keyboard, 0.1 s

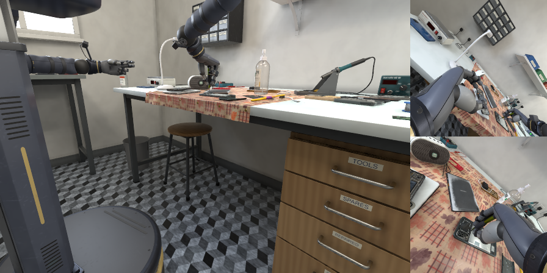R 16 39 958, 10 99 12, 72 -16 68, 3, tips 15 39 124, 23 58 125, 6 55 124, -10 43 56, -22 42 51. L -383 -48 1109, 97 0 -24, -24 0 -97, 35, tips 15 -22 124, 24 -72 125, 6 -72 125, -10 -40 66, -22 -39 59. Base. Camera 856, 0 29 96, 100 0 0

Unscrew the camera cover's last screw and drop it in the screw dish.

R> d1 q3 l1 x3 L> x1
